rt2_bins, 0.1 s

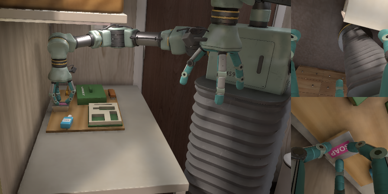R 379 -656 54, 0 -1 -100, 31 95 -1, 34, tips 0 -25 146, 21 12 146, -21 12 146. L 452 26 294, 0 0 -100, 0 -100 0, 142, tips 0 82 147, 71 -41 147, -71 -41 147. Base. Camera 1067 247 488, -78 -53 -34, -58 81 6

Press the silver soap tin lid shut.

0 128 128 126 128 128 128 190 128 127 129 129 129 129 127 128 129 128 128 128 128 128 128 0 128 128 128 128 128 128 128 128 128 128 128 128
